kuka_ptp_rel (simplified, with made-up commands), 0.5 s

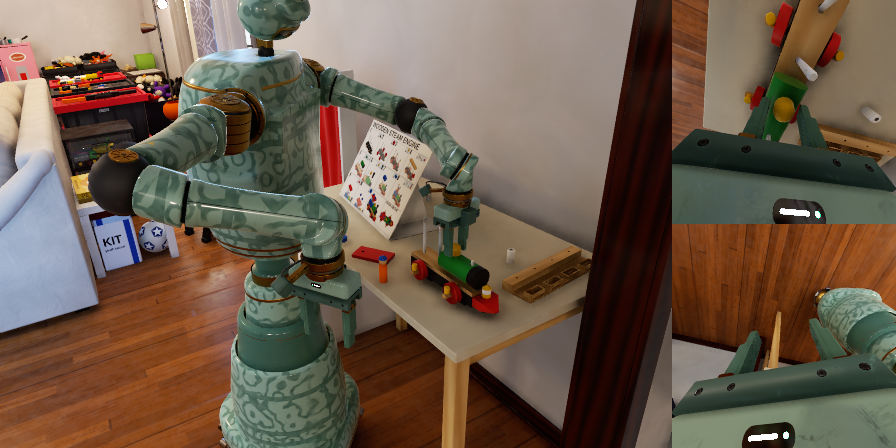R joints 82 95 -94 118 -123 88 -76, 320 -467 181, 0 0 -100, -96 26 0, 68. L joints 78 4 -92 68 104 -97 -121, 495 -10 117, 0 0 -100, 59 81 0, 39. Torso joints 374. Base. Camera 561 -1125 711, -28 86 -43, 96 28 -6

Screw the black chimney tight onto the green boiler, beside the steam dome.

L: PTP_REL {A1 7.72, A2 6.62, A3 -0.84, A4 9.14, A5 8.60, A6 -3.77, A7 27.87}
L: GRIP(53.2)
